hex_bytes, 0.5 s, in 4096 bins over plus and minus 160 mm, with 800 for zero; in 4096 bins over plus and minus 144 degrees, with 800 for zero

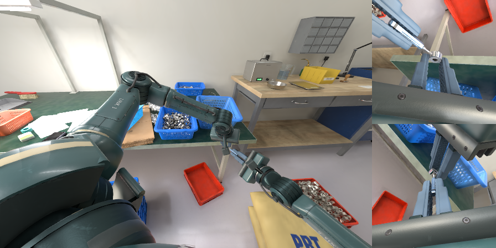R 216 407 384, -36 20 91, 45 -82 36, 7. L 194 408 442, 33 87 37, -90 16 41, 18. Camera 495, 0 55 83, 100 0 0

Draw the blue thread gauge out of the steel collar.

8078047D27FF804579FF6800800800800800800FF3
